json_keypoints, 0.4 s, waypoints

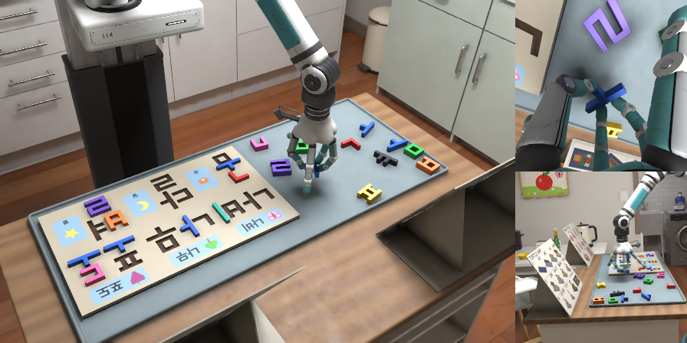R 595 318 873, 0 0 -100, 33 94 0, 31, tips 0 -23 147, 109 -36 133, 14 19 147, -14 20 147, -106 -34 135. Base. Camera 1432 -268 1698, -68 35 -65, 45 89 1
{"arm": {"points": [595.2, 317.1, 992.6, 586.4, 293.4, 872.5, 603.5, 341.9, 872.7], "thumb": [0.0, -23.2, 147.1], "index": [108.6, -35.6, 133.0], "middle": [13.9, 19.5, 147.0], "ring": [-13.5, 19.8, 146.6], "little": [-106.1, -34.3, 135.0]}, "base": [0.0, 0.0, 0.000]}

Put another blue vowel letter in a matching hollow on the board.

{"arm": {"points": [600.5, 195.9, 989.3, 600.1, 176.8, 869.4, 600.9, 214.0, 869.2], "thumb": [0.0, -19.4, 145.2], "index": [108.9, -35.8, 133.0], "middle": [13.0, 16.6, 146.0], "ring": [-13.5, 16.8, 145.6], "little": [-106.0, -34.2, 135.1]}, "base": [-0.4, 0.6, 0.000]}
